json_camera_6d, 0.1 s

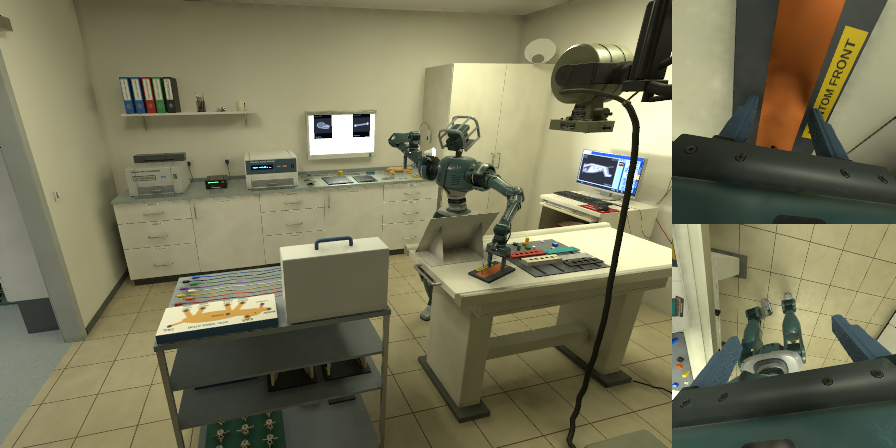R 508 -371 2341, 1 94 34, -62 -26 74, 110. L 841 225 1850, 1 94 34, -57 -27 78, 61. Base. Camera 876, -1 -94 -34
{"right": {"position": [0.508, -0.371, 2.341], "rotation": [-0.786, 0.219, -0.578, -0.618, -0.257, 0.743], "gripper": 0.110}, "left": {"position": [0.841, 0.225, 1.850], "rotation": [-0.823, 0.201, -0.531, -0.568, -0.270, 0.778], "gripper": 0.061}, "base": [0.000, 0.000, 0.000]}

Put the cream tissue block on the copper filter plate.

{"right": {"position": [0.508, -0.371, 2.341], "rotation": [-0.786, 0.219, -0.578, -0.618, -0.257, 0.743], "gripper": 0.110}, "left": {"position": [0.852, 0.205, 1.850], "rotation": [-0.831, 0.197, -0.521, -0.557, -0.272, 0.785], "gripper": 0.061}, "base": [0.000, 0.000, 0.000]}
